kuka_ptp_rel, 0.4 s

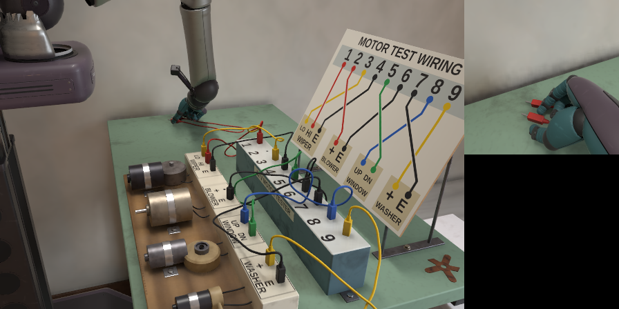R joints -11 76 11 94 -89 -41 69, 399 325 17, -52 41 -75, 62 79 0, 8, tips 15 30 124, 15 64 125, 7 43 74, -10 40 66, -21 39 59. Torso joints 799. Base. Camera 148 -930 489, 30 85 -43, 94 -33 0

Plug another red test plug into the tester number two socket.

PTP_REL {A1 0.31, A2 1.17, A3 -0.13, A4 -0.25, A5 0.41, A6 -0.18, A7 -1.25}
